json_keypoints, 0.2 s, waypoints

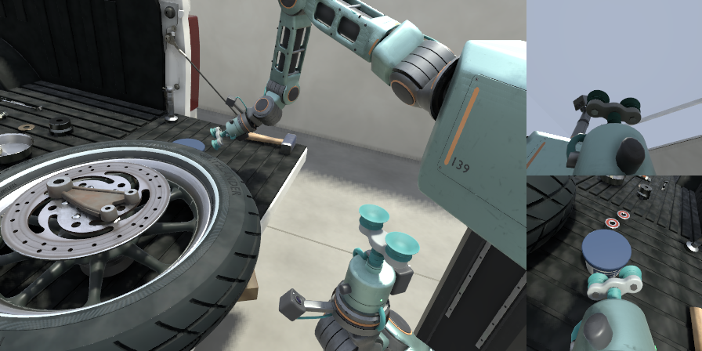R 363 -677 98, 71 -39 -58, -18 -90 39, 40. L 414 63 365, 0 -1 100, 9 100 1, 40. Camera 666 258 592, -39 -75 -53, -91 41 9
{"right": {"points": [278.1, -629.2, 168.2, 368.6, -649.5, 86.3, 357.7, -703.7, 109.7]}, "left": {"points": [414.8, 63.7, 244.8, 417.0, 92.4, 365.1, 411.9, 32.7, 364.5]}}

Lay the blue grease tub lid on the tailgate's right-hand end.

{"right": {"points": [308.9, -645.0, 213.5, 375.0, -652.2, 109.1, 369.5, -709.2, 126.9]}, "left": {"points": [415.0, 63.4, 245.7, 416.7, 91.8, 366.1, 411.6, 32.0, 365.3]}}
